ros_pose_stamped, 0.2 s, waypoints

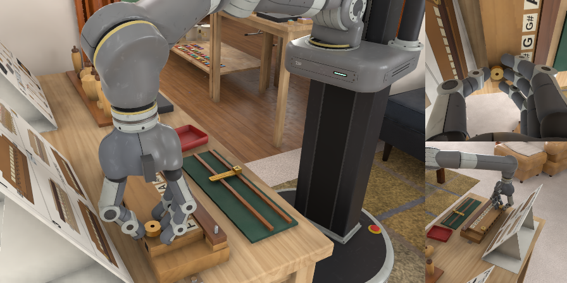R 817 130 73, -5 2 -100, -91 42 5, 22, tips 0 -22 176, 30 17 177, 0 23 179, -30 17 177. Camera 1088 528 476, -63 -62 -48, -71 71 1
pose: {position: {x: 0.8169, y: 0.1296, z: 0.0732}, orientation: {x: 0.539, y: -0.842, z: -0.020, w: 0.015}}
gripper: {position: 0.0223}
thumb: {thumb_x: 0.0000, thumb_y: -0.0222, thumb_z: 0.1760}
index: {index_x: 0.0303, index_y: 0.0170, index_z: 0.1771}
middle: {middle_x: 0.0000, middle_y: 0.0234, middle_z: 0.1789}
ring: {ring_x: -0.0303, ring_y: 0.0169, ring_z: 0.1773}

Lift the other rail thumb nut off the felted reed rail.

pose: {position: {x: 0.8175, y: 0.1293, z: 0.0736}, orientation: {x: 0.539, y: -0.842, z: -0.019, w: 0.014}}
gripper: {position: 0.0080}
thumb: {thumb_x: 0.0000, thumb_y: -0.0208, thumb_z: 0.1760}
middle: {middle_x: 0.0000, middle_y: 0.0225, middle_z: 0.1784}
